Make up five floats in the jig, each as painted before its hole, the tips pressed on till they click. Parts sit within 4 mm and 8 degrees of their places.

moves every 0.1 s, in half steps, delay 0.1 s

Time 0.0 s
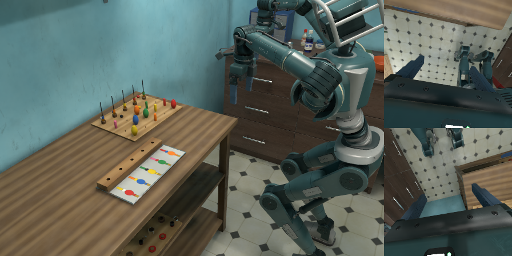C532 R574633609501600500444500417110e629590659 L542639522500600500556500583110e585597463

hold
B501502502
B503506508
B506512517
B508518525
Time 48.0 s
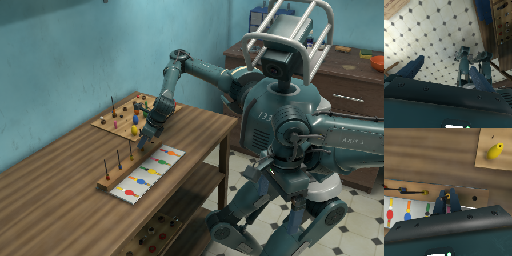C532 R446694527452587512523499597010e486632593 L543639383500600500468500595110e616598382

R500512500
hold
hold
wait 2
R500500500500500500515
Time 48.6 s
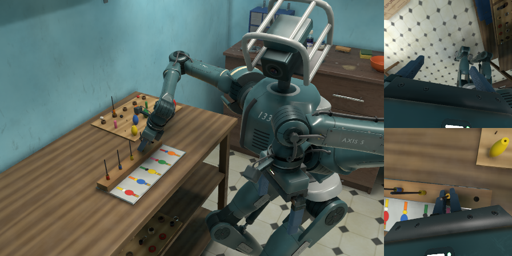C532 R446697527452587512523499597010e485633593 L543639383500600500468500595110e616598382

hold
hold
hold
hold
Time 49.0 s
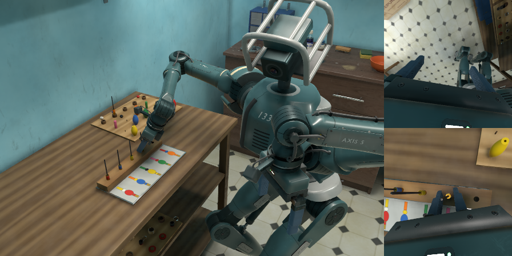C532 R446697527452587512523499597025e485633593 L543639383500600500468500595110e616598382

hold
hold
hold
hold
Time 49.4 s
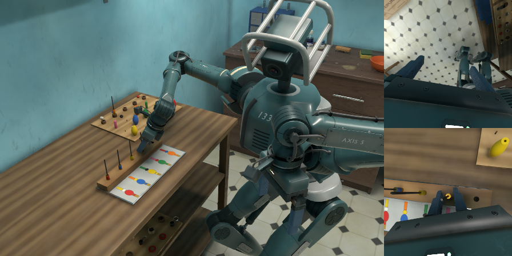C532 R446697527452587512523499597025e485633593 L543639383500600500468500595110e616598382

R508486497
R516470495e503482500
R528448494
R535436496500502500500
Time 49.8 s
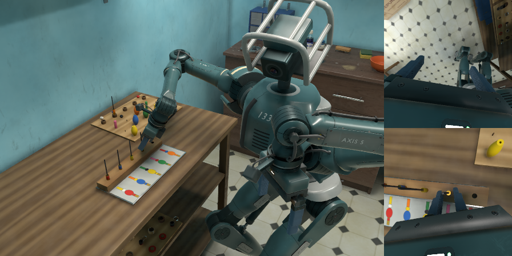C532 R449691526452587512522499597025e486630593 L543639383500600500468500595110e616597382

R534432499500504500500
R530436503500504500500
R525444506500504500500
R518452511500504500500
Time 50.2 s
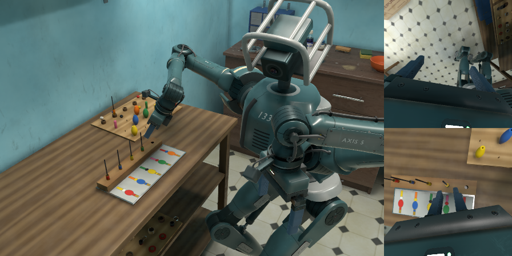C532 R456677526452587512525500597025e488626594 L543639383500600500468500595110e616597382

R510460517
R504464522502502499500
R496474528502504499500e520494520
R488482534500504500500e525502526
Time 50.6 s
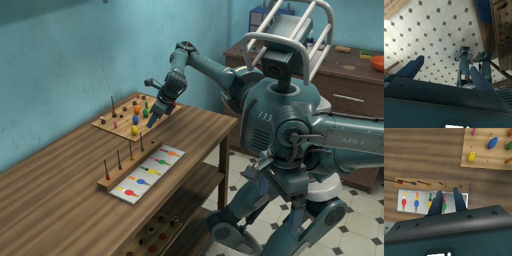C532 R457670530453587514527499596025e491625597 L543639383500600500468500595110e616598382

R482492539500504500500e525510526
R475500546500504500500
R464510555500504500500
R455518566500506500500
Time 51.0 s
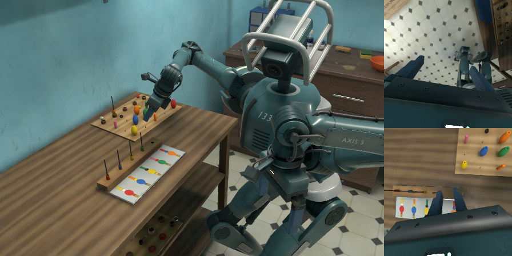C532 R453669539453587515530500596025e496627603 L543639383500600500468500595110e616597382

R448524577501508502500
R441526584501508502500
R439526586500508500500
R439526586500508500500
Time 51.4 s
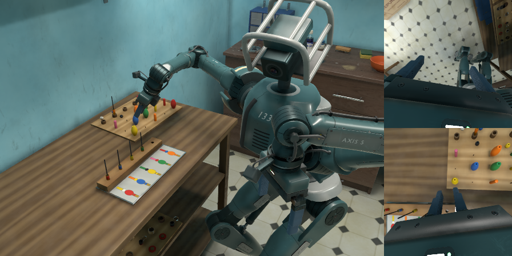C532 R441674556454587517535499594025e504634610 L543639383500600500468500595110e617598382

R439526586500508500500
R439526586500508500500
R439526586501508502500
R441526584501508502500
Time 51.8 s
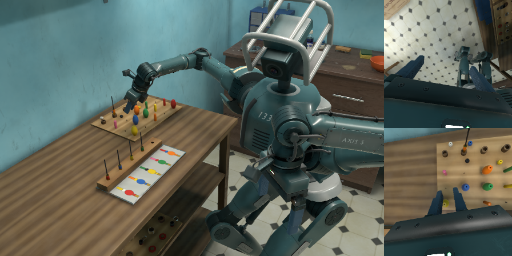C532 R428680575456588520540499592025e508637613 L543639383500600500468500595110e617598382

R441526584500506500500
R440524583498506501500e491494492
R442522576
R449518566501504502500
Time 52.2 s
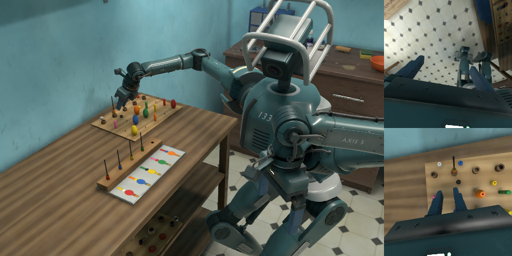C532 R414686595457587522545500589025e507637612 L543639383500600500468500595110e617598382

R466514545
R478506524
R490502510
hold
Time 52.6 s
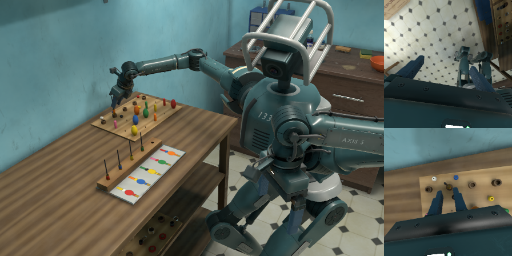C532 R409688602457587523546499589025e504637610 L543639383500600500468500595110e617598382

hold
hold
hold
R494510502
R486524508
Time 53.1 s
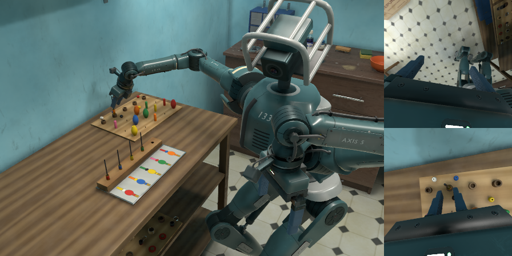C532 R408689602457587523546499589025e504637610 L543639383500600500468500595110e616597382

R481536512
R480538513
R486528508
R492516503
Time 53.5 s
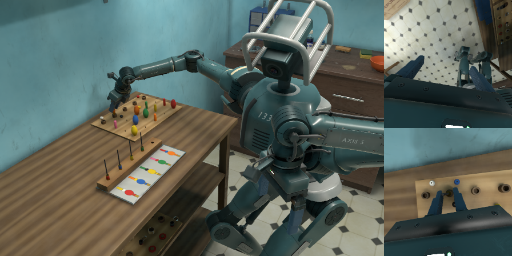C532 R405696604457587523546499589025e501638608 L543639383500600500468500595110e616597382

R497506502
hold
hold
R500500500500500500474
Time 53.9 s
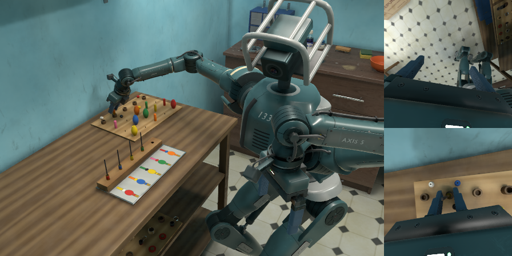C532 R404697605457587523546499589025e500638608 L543639383500600500468500595110e617597382

hold
hold
hold
hold
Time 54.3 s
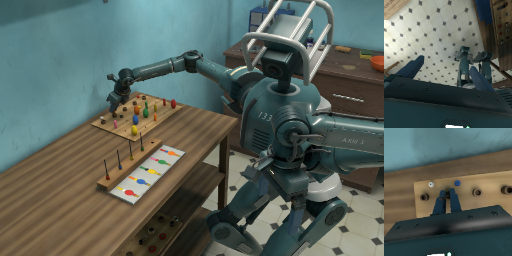C532 R404697605457587523546499589010e500638608 L543639383500600500468500595110e616597382

hold
hold
hold
R501500502
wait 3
R500486500
R502472499
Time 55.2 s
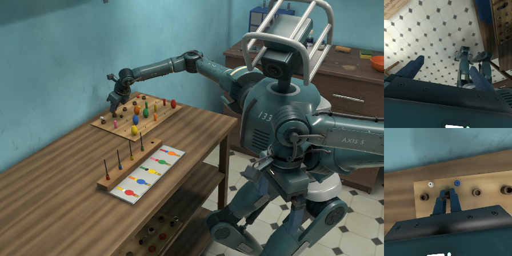C532 R404697605457587523546499589010e500638608 L543639383500600500468500595110e616597382

R504464495
R510464490
R526468471
R542472449500496500500
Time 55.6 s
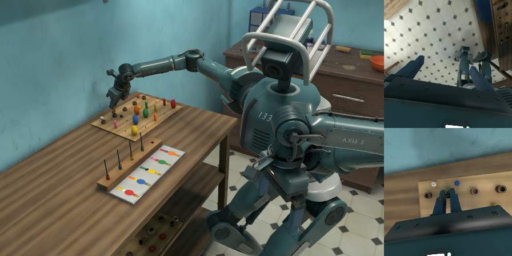C532 R405691604457587523546499589010e502637608 L543639383500600500468500595110e616597382

R557476432500494500500
R567480422500494500500
R569482418500494500500
R570482417499492498500
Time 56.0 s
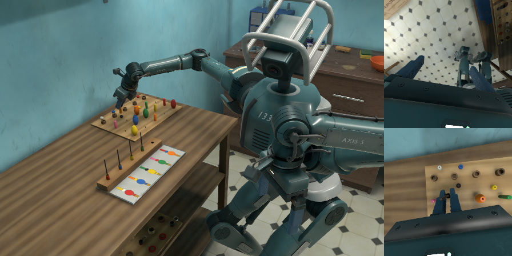C532 R416685591456587522543499590010e508638612 L543639383500600500468500595110e616597382

R569484418499492498500
R570484417500492500500
R570486417500490500500
R569486418499490498500
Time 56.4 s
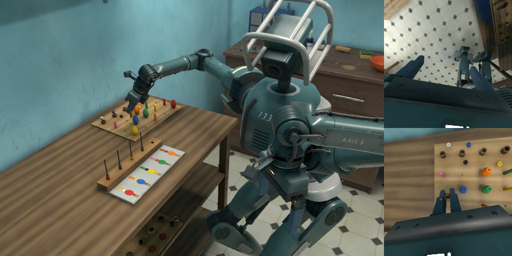C532 R431681573454587519538499593010e511639614 L543639383500600500468500595110e616597382

R566486421499492498500e484484489
R562488423500492497500e478478487
R557492430e474478485
R552498439499494498500
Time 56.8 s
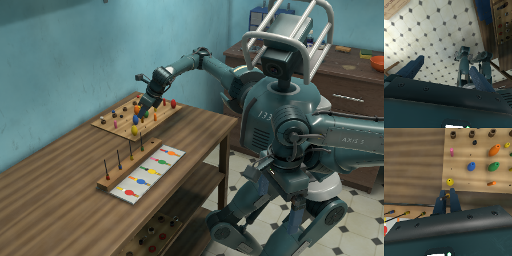C532 R446678556453587516531499595010e508636612 L543639383500600500468500595110e617597382

R543504450
R538512457500496500500
R530520463500496500500
R524526469
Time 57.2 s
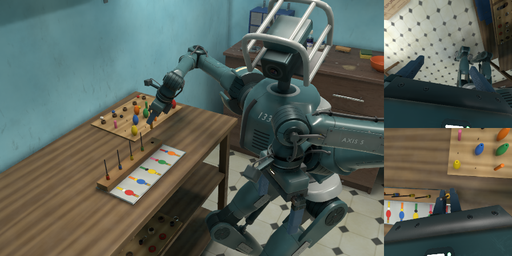C532 R456679545452587515528499596010e503633609 L543638383500600500468500595110e616598382

R520536477499498498500
R514542482
R506536491500498500500
R503528498
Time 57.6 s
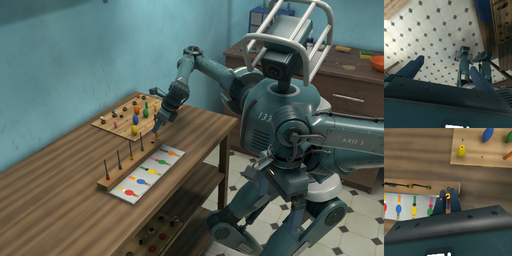C532 R460686539453587514527500596010e499633606 L543639383500600500468500595110e616598382

R502514499500498500500
hold
R500500500
hold
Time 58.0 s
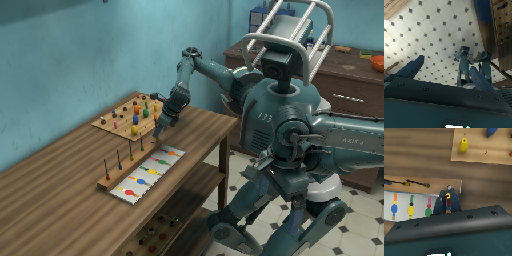C532 R460690539452587513526499597010e498634605 L543639383500600500468500595110e616598382

hold
R490500503
R479500508
R476502508
R479504506
